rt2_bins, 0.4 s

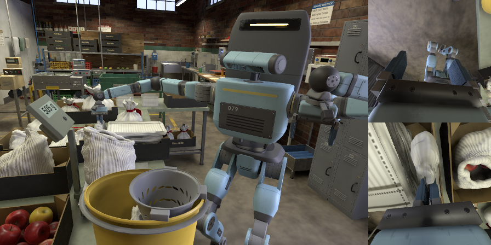R 345 -879 214, 18 17 -97, 71 -71 1, 6. L 520 320 461, 0 0 -100, 9 -100 0, 94. Camera 1298 335 705, -81 -49 -31, -53 85 4

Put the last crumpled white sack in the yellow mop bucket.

0 121 121 183 128 128 128 238 128 128 128 128 128 128 0
